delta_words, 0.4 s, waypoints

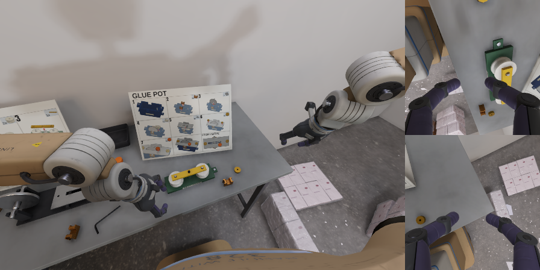R 323 433 355, 4 94 34, 99 1 -15, 39, tips 0 -28 146, 0 28 146. L -124 502 190, 22 95 23, -20 -19 96, 36, tips 0 27 146, 0 -26 146. Base. Head -16 47. Camera 1448, 0 74 67, 100 0 0

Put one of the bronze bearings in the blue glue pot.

R up 1 near 1 tipaway 0 open 1t500500499i500500500 L left 1 near 1 tipaway 0 close 1t500500500i500500500 B541423427
